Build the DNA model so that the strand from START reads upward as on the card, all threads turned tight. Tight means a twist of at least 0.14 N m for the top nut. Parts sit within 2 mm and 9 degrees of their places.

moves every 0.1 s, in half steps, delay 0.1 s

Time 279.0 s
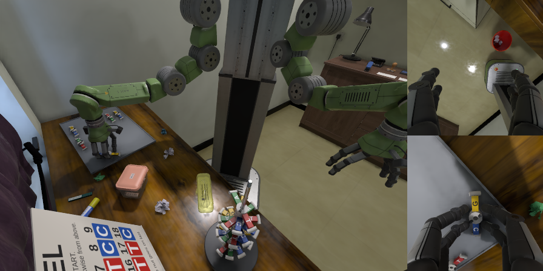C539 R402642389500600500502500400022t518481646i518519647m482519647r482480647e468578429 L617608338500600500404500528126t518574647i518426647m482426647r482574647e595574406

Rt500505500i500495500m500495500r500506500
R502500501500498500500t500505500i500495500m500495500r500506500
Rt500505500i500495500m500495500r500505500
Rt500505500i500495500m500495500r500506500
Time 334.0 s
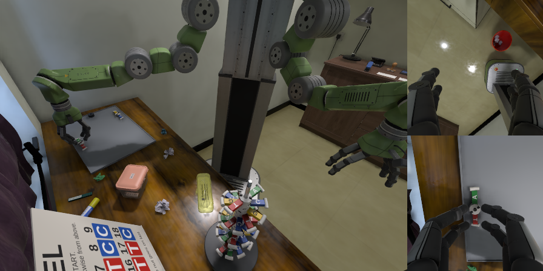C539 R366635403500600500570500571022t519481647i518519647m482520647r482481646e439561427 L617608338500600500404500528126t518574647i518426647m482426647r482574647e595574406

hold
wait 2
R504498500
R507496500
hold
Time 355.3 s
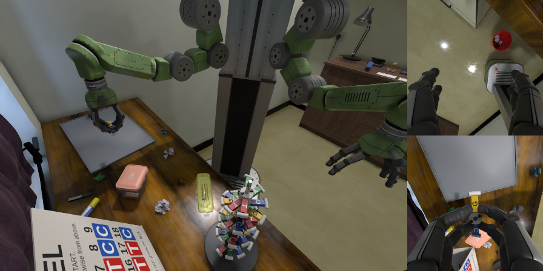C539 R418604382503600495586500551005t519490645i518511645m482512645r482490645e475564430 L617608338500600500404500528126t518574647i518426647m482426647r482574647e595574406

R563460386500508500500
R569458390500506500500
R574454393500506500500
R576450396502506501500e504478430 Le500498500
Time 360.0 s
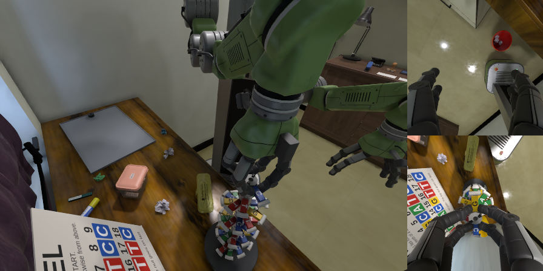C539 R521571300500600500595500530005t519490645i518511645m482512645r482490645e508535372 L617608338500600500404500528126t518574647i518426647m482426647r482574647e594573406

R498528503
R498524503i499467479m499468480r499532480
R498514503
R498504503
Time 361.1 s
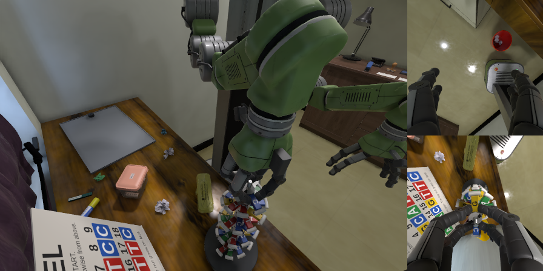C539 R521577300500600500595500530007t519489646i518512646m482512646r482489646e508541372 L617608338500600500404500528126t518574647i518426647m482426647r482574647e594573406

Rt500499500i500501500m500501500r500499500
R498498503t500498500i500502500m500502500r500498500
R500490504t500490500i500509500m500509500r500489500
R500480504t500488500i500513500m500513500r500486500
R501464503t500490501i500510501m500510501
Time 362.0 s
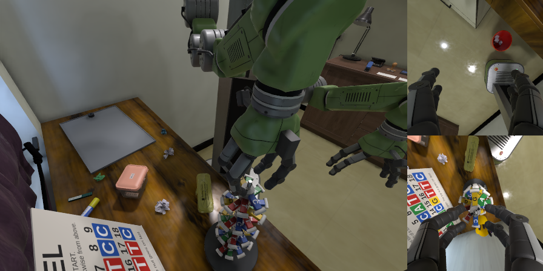C539 R521568300500600500595500530035t519474647i518526647m482526647r482473646e508533372 L617609338500600500404500528126t518574647i518426647m482426647r482574647e594573406

R467470508500506500500
R449484511500508500500
R435496515500510500500
R422506521500514500500
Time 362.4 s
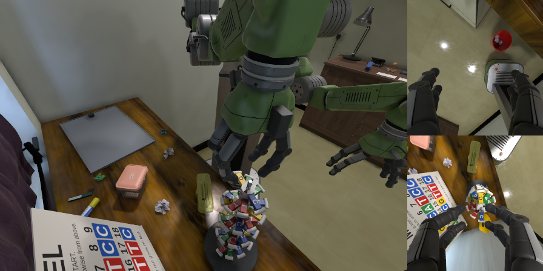C539 R515561301500600500596500527036t519474647i518526647m482526647r482473646e505527373 L618609338500600500404500528126t518574647i518426647m482426647r482574647e594573406

R412514526500516500500
R403520530502520501500
R397524536502522501500
R391528542502522501500
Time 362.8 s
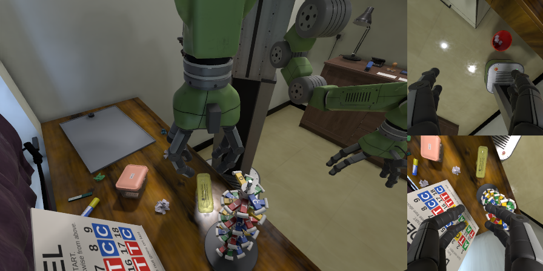C539 R497564306500600500599500515036t519474647i518526647m482526647r482473646e496530378 L617608338500600500404500528126t518574647i518426647m482426647r482574647e594573406

R385532548500524500500
R384532554500526500500
R382532560502526501500
R382532565502528501500
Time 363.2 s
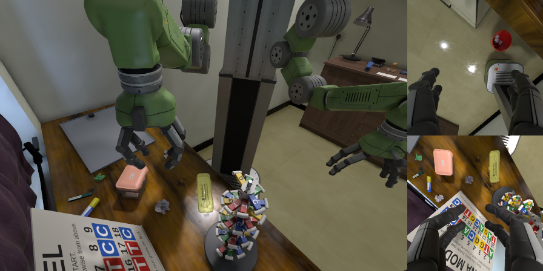C539 R473571315501600500600499497036t519474647i518526647m482526647r482473646e485536386 L617608338500600500404500528126t518574647i518426647m482426647r482574647e595573406

R385534567502528501500
R388534570502530501500
R390534574502530501500
R393534578502532501500
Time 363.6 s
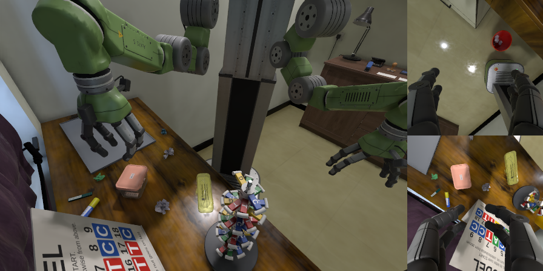C539 R448578328501600500597499477036t519474647i518526647m482526647r482473646e475543395 L617608338500600500404500528126t518574647i518426647m482426647r482574647e595573406

R395534582501532503500
R400534585499532502500
R403536589500532500500
R408536592502532501500
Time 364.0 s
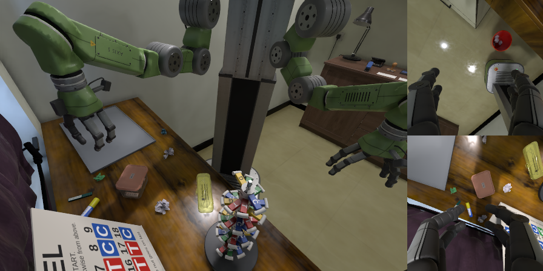C539 R425585345500600499589499455036t519474647i518526647m482526647r482473646e467551404 L617608338500600500404500528126t518574647i518426647m482426647r482574647e595573406

R410534595502532501500
R413534599501532503500
R416536601501532503500
R422536603500532500500
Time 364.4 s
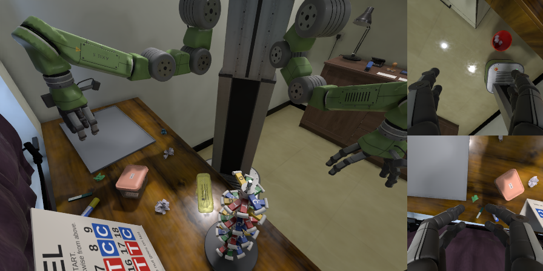C539 R408592362501600500578499437036t519474647i518526647m482526647r482473646e459558413 L617608338500600500404500528126t518574647i518426647m482426647r482574647e595573406

R425536606500532500500
R428536608501532503500
R431538610501532503500
R436540611502530501500
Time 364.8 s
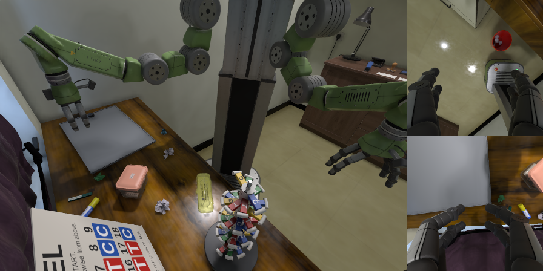C539 R388601387500600499558499419036t519474647i518526647m482526647r482473646e452564422 L617608338500600500404500528126t518574647i518426647m482426647r482574647e595573406

R439542613502530501500
R444542613501528503500
R447544613501528503500
R450546610501526503500
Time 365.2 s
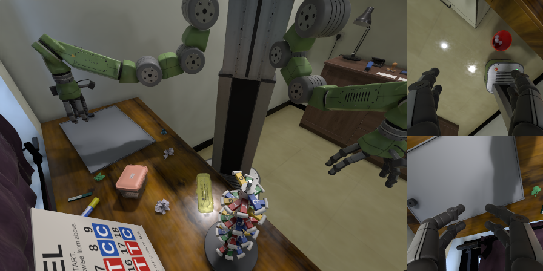C539 R375611411500600499539499408036t519474647i518526647m482526647r482473646e446570431 L617608338500600500404500528126t518574647i518426647m482426647r482574647e595573406

R454548608501524503500
R459546604501522503500
R463542601501522503500
R467538594501520503500
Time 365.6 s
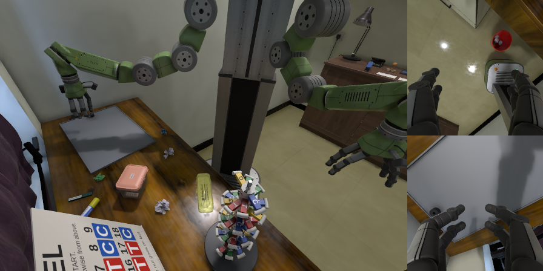C539 R364621434500600500522500402036t519474647i518526647m482526647r482473646e440573441 L617608338500600500404500528126t518574647i518426647m482426647r482574647e595573406

R471532587502518501500
R475526576502514501500
R479520567501512503500
R485514552499510502500
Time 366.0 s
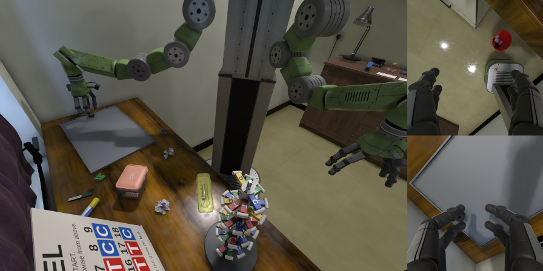C539 R357629452500600500508500400036t519474647i518526647m482526647r482473646e434571449 L617608338500600500404500528126t518574647i518426647m482426647r482574647e595573406

R491510539500508500500
R497508521
R500508507
R502504501
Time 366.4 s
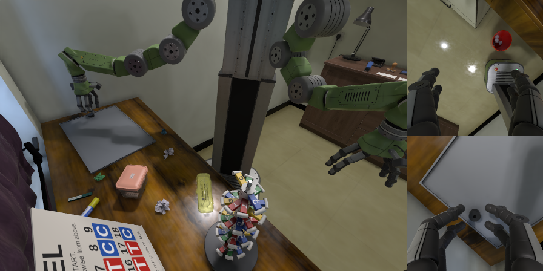C539 R355632461501600499502499400036t519474647i518526647m482526647r482473646e431569453 L617608338500600500404500528126t518574647i518426647m482426647r482574647e595574406

hold
hold
hold
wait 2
R503498499
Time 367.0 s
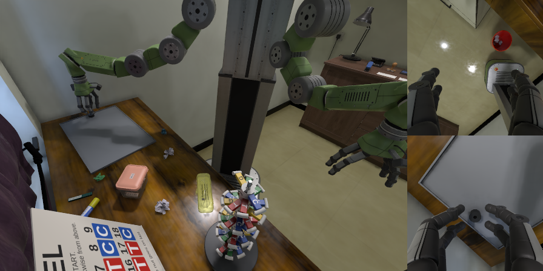C539 R355633461500600500503500400036t519474647i518526647m482526647r482473646e431569453 L617608338500600500404500528126t518574647i518426647m482426647r482574647e595574406

R505498499
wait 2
R502498501
hold
R503508502
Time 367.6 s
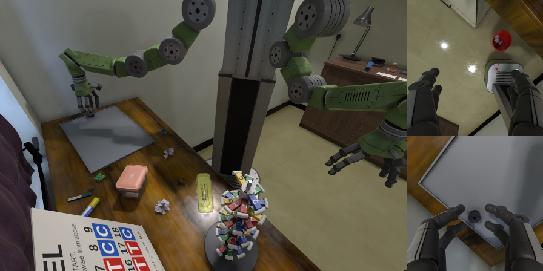C539 R355633461500600500503500400036t519474647i518526647m482526647r482473646e432570453 L617608338500600500404500528126t518574647i518426647m482426647r482574647e595574406

R505520503
R503530502
R501530503
R502526501
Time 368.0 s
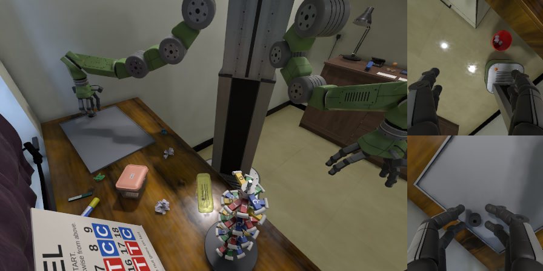C539 R355637461501600500503500400036t519474647i518526647m482526647r482473646e432570453 L617608338500600500404500528126t518574647i518426647m482426647r482574647e595574406

R503518502
R502508501
hold
hold
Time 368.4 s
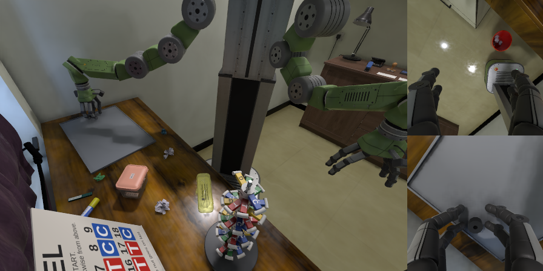C539 R355641461500600500503500400036t519474647i518526647m482526647r482473646e431571453 L617608338500600500404500528126t518574647i518426647m482426647r482574647e595574406

hold
Rt500505500i500495500m500495500r500504501
Rt500510500i500490500m500490500r500509501
Rt500505500i500489500m500489500r500511500
Rt500506500i500495500m500494500r500506500
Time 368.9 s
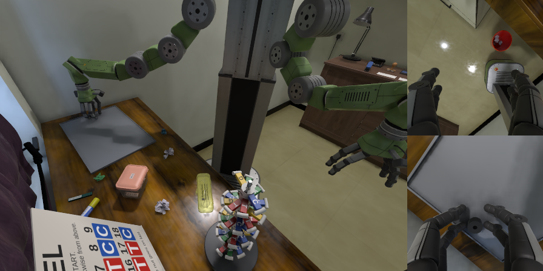C539 R355641461500600500503500400027t519479647i518522647m482522647r482476647e431571453 L617608338500600500404500528126t518574647i518426647m482426647r482574647e595574406

Rt500503499i500497499m500495498r500505498
R502500501500498500500t500511496i500487494m500483493r500517493
Rt500517492i500476488m500471487r500529487
R502498501t500521489i500471483m500464480r500537480
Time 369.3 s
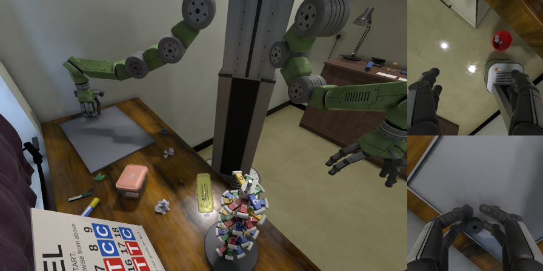C539 R355642461500600500503500400011t519486645i518513645m482520647r482479647e431571453 L617608338500600500404500528126t518574647i518426647m482426647r482574647e595574406

Rt500513493i500481489m500465481r500536482
Rt500507497i500490496m500473488r500527488
Rt500499500i500500501m500483494r500518494
R503496499t500492502i500510504m500493498r500508498
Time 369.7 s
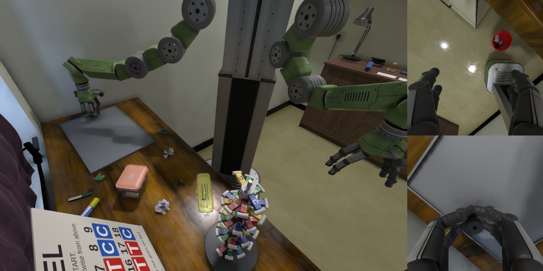C539 R355642461500600500503500400000t519493642i518504641m482518646r482480646e431571453 L617608338500600500404500528126t518574647i518426647m482426647r482574647e595574406

R502492501t500491503i500511504m500495499r500506499
R502486501t500497501i500505502m500490497r500510497
R503476502t500509496i500488494m500477490r500523490
R503466499500498500500t500519490i500474485m500465482r500535482
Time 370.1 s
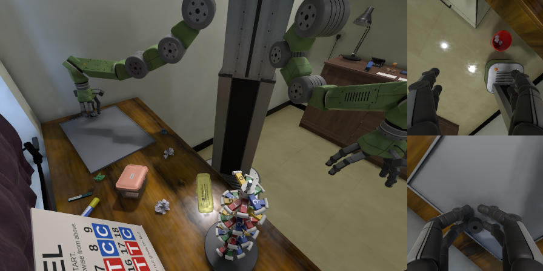C539 R355641461500600500503500400011t519485645i518512645m482520647r482479647e431571453 L617608338500600500404500528126t518574647i518426647m482426647r482574647e595574406

R505464487499492502500t500518491i500475485m500463480r500537480
R508464472501486503500t500511494i500485491m500467483r500533483
R512468456502478501500t500504498i500495498m500476490r500524490
R515466444500472500500t500497501i500504502m500486495r500515495
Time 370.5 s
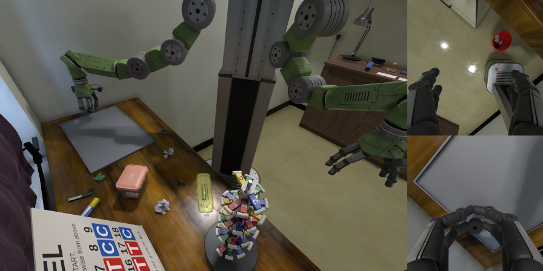C539 R356634458499600500509500400000t519493642i518503640m482519646r482480646e434572451 L617608338500600500404500528126t518574647i518426647m482426647r482574647e595574406

R518468434499466502500t500490504i500513505m500495499r500505499
R520468423499460502500t500491503
R525466415499454502500t500498500i500503501m500488496r500511496
R529464408497448501500t500513494i500484492m500474489r500526489
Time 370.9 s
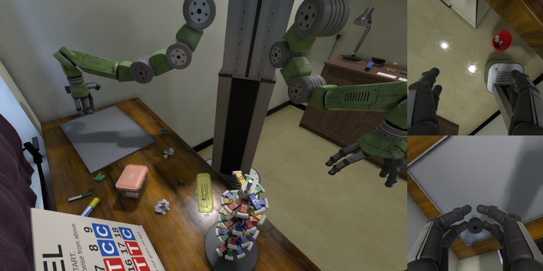C539 R359627444497600500533501406012t519485645i518513644m482520647r482479647e438573445 L617608338500600500404500528126t518574647i518426647m482426647r482574647e595574406

R534462401497444501500t500522489i500471483m500463480r500537480
R536460398498440499500i500476486m500463480
R540458394498436499500t500510495i500486492m500467483r500533483
R544456391498432499500t500503499i500495498m500476489r500524490
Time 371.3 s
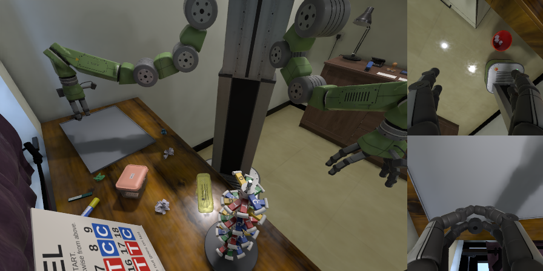C539 R366619423497600498568501426000t519493641i518504640m482519646r482481646e442573437 L617608338500600500404500528126t518574647i518426647m482426647r482574647e595574406

R549452392500428500500t500496502i500504503m500485495r500514496
R551450391500426500500t500490504i500513505m500495499r500505499
R557448390498424499500
R561448390499422497500t500503499i500496498m500482493r500519493
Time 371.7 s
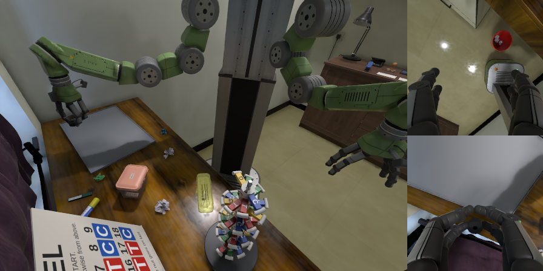C539 R376609400498600497595501470003t519489643i518508643m482519647r482480647e447569427 L617608338500600500404500528126t518574647i518426647m482426647r482574647e595574406

R565450392499422497500t500517492i500478488m500468484r500532485
R568452394500420500500t500521489i500471484m500463479r500537480
R573452397500418500500t500513492i500481489
R578452397500416500500t500506497i500491496m500471487r500529487
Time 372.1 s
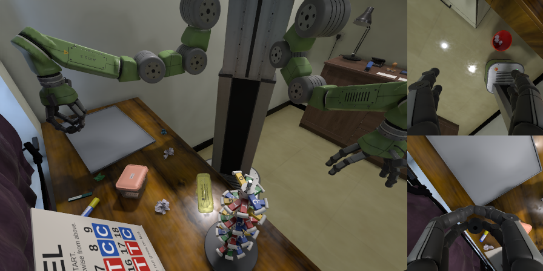C539 R389599376500600497596501528000t519493642i518504640m482519646r482481646e451560418 L617608338500600500404500528126t518574647i518426647m482426647r482574647e595574406

R580452401500416500500t500499500i500500501m500481493r500519493
R584454406500416500500t500493503i500509504m500491497r500509497
R589456409500416500500t500490504i500513505m500495499r500505499
R593456411500416500500t500497501i500506502m500489496r500511496
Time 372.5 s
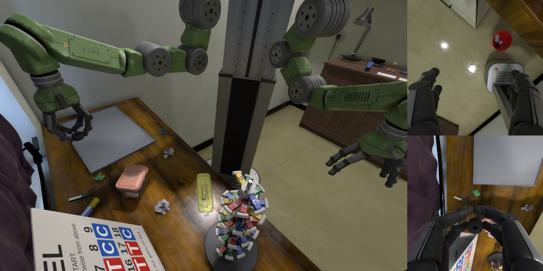C539 R407590355501600499562500579000t519490643i518505641m482519646r482480647e458550408 L617608338500600500404500528126t518574647i518426647m482426647r482574647e595573406

R597456416500416500500t500510495i500487493m500475489r500525489
R602456419500416500500t500521489i500472484m500463480r500537480
R605458423498418499500e539464458
R607460427498420499500t500510496i500486493m500467484r500533484e540476456
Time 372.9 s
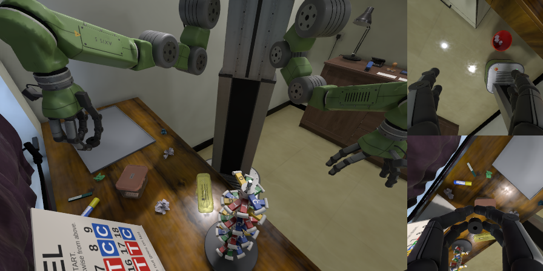C539 R427581336501600501504499600000t519493641i518504640m482518646r482481646e466540399 L617608338500600500404500528126t518574647i518426647m482426647r482574647e594573406

R610462433498422499500t500503499i500496498m500476490r500524490
R612464437499422502500t500496501i500505502m500486495r500514495e546476458
R615464441497424501500t500490503i500514505m500496499r500505499e546480458
R618464443498426499500t500491503i500512505m500495499
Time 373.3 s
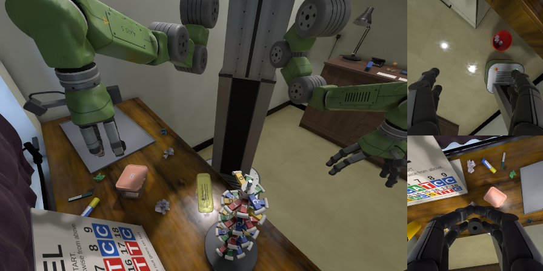C539 R451573321500600501448499585000t519492642i518505640m482519646r482480646e476534390 L617608338500600500404500528126t518574647i518426647m482426647r482574647e594573406

R618466447498430499500t500503499i500496499m500482493r500518493e550474460
R618470452498432499500t500517493i500477489m500469485r500532485e550480460
R615474457498436499500t500521490i500471483m500463480r500537480
R612476460498440499500t500514493i500481488
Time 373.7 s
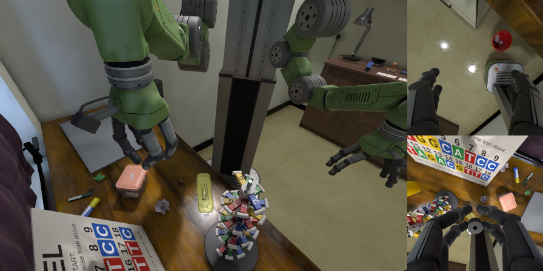C539 R476566310500600501412499547000t518492642i518505641m482519646r482480646e486528382 L617608338500600500404500528126t518574647i518426647m482426647r482574647e594574406

R608482467498444499500t500506497i500490495m500471487r500528487
R604488471498448499500t500499500i500499500m500481493r500519493e549490469
R595494473498454499500t500493502i500509504m500491497r500509497e546498469
R589498476498458499500t500490504i500513505m500495499r500505499
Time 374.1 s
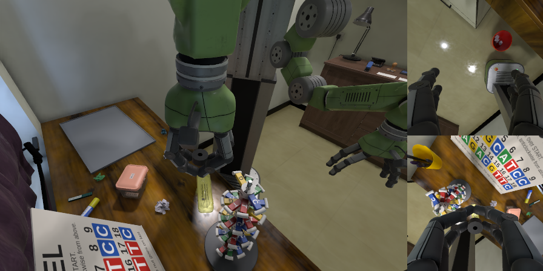C539 R500562302499600501400499507000t519492642i518504641m482519646r482481646e498523375 L617608338500600500404500528126t518574647i518426647m482426647r482574647e594574406

R579504482498464499500t500496501i500506502m500489496r500511496
R567508486497470498500t500510495i500487493m500475489r500525489
R552510491497476498500t500521489i500472483m500463480r500537480
R536510494498484499500t500518491i500476486
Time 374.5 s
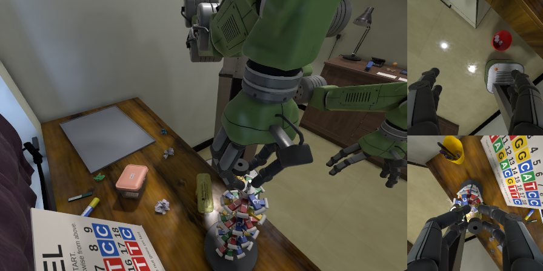C539 R517563297499600501402499479005t519488643i518509643m482519646r482480646e507521370 L618609338500600500404500528126t518574647i518426647m482426647r482574647e594574406

R520510498498492499500t500510496i500486493m500467483r500533484
R504508500t500503499i500495498m500476489r500524490
Rt500496502i500504503m500486495r500514496
Rt500490504i500513505m500495499r500504499
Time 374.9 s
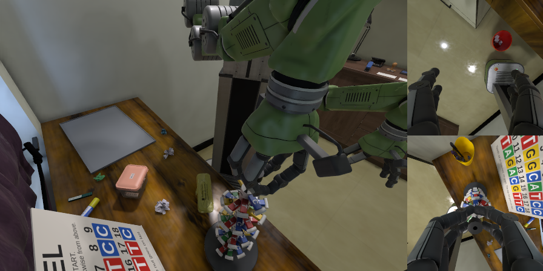C539 R523566296499600500404499471000t518493642i518504640m482519646r482481646e510523369 L617609338500600500404500528126t518574647i518426647m482426647r482574647e594573406

Rt500491503r500505499
Rt500503498i500496498m500482493r500518493
Rt500517492i500478488m500469485r500532485
Rt500521490i500472484m500463480r500537480
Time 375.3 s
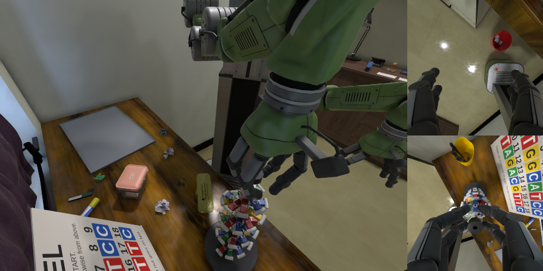C539 R523566296500600500404500471012t519485644i518513644m482519647r482480647e509523369 L617608338500600500404500528126t518574647i518426647m482426647r482574647e594573406

R497498505t500513493i500481489
R494498506t500506497i500490496m500472487r500528487
Rt500499501i500500501m500481493r500519493
R497500505t500492503i500509504m500491497r500509497
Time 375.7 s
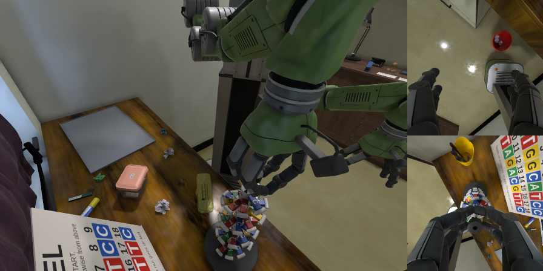C539 R522566296500600500404500471000t519493641i518504640m482518646r482481646e509523370 L617609338500600500404500528126t518574647i518426647m482426647r482574647e594573406

Rt500490504i500513505m500495499r500505499
Rt500495502i500508503m500492498r500508498
Rt500509496i500489495m500478491r500522491
Rt500520490i500473485m500465482r500535482
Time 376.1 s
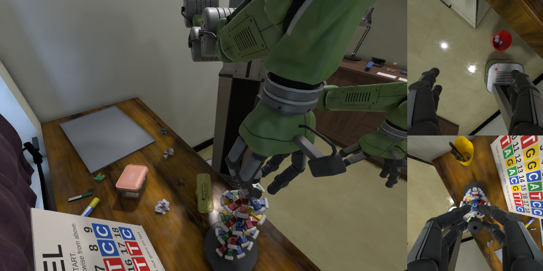C539 R522566296500600500404500471012t519485645i518513644m482519647r482480647e509523370 L617609338500600500404500528126t518574647i518426647m482426647r482574647e594573406

Rt500519490i500473484m500463480r500537480
Rt500511494i500484490m500466481r500534482
Rt500504498i500493497m500474488r500526489
R497500505t500497501i500503501m500484494r500516494
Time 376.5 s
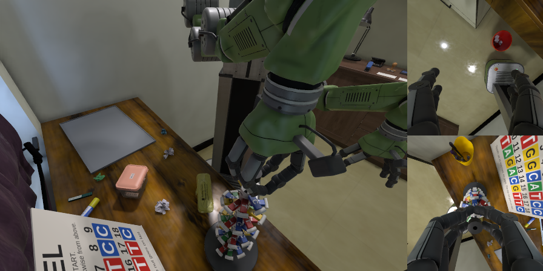C539 R522566296500600500404500471000t519493641i518504640m482518646r482481646e509523370 L617609338500600500404500528126t518574647i518426647m482426647r482574647e594573406

R497504505t500490504i500512505m500494499r500506499
R497510505i500513505m500495499r500505499
R498512503t500499500i500501501m500486495r500514495
R498512503t500514494i500482491m500472487r500528488
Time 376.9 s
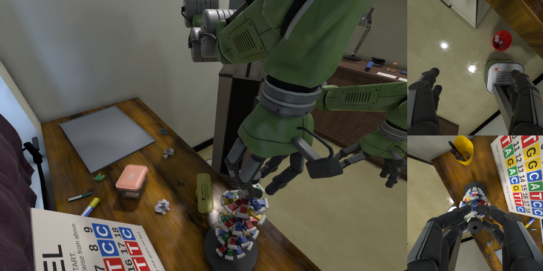C539 R522567296500600500404500471012t519485645i518513644m482519647r482480647e509524370 L617609338500600500404500528126t518574647i518426647m482426647r482574647e594573406

Rt500522489i500471483m500463479r500537480
Rt500516492i500478487m500464480
Rt500508496i500488494m500469485r500531485
Rt500501499i500497499m500478491r500522491
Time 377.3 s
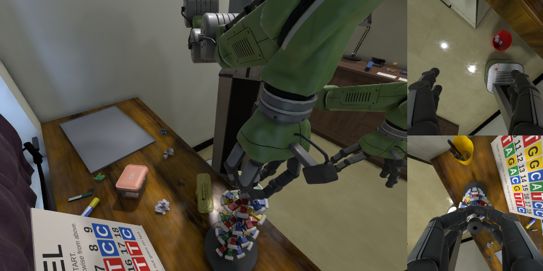C539 R522569296500600500404500471000t519493642i518504640m482518646r482481646e509526370 L617609338500600500404500528126t518574647i518426647m482426647r482574647e594573406

R500500504t500495502i500506503m500488496r500512496
R500502504t500490504i500513505m500496499r500505499
R498506503t500492503i500511504m500494498r500507498
R498508503t500506497i500493496m500479491r500521491
R498508503t500519491i500475486m500466483r500533483
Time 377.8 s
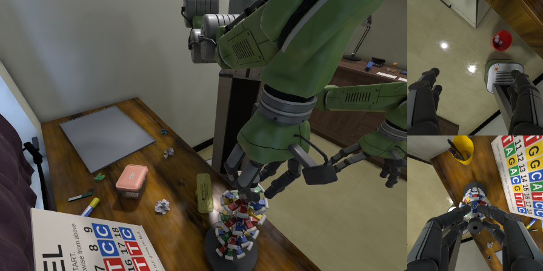C539 R522570296500600500404500471013t519484645i518514645m482520647r482480647e509526370 L617609338500600500404500528126t518574647i518426647m482426647r482574647e594573406

R498506503t500520490i500473484m500463480r500537480
Rt500512494i500483491m500465482r500535482
Rt500505498i500493497m500474488r500527489
R497502505t500498501i500502502m500483494r500517494
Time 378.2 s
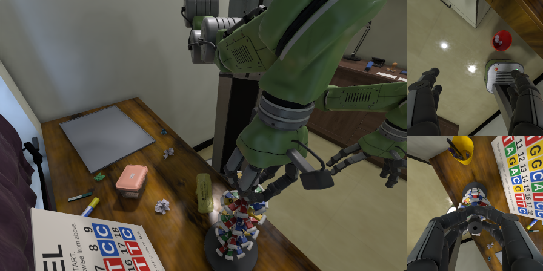C539 R522571296500600500404500471000t519493642i518504640m482518646r482481646e509528370 L617609338500600500404500528126t518574647i518426647m482426647r482574647e594573406

R495502504501512498500t500491503i500511505m500493498r500507498
R493502503501530498500t500490503i500513505m500496499r500505499
R488502504500558500500t500499500i500502500m500486495r500514495
R485502505500584500500t500513494i500483491m500473488r500527488
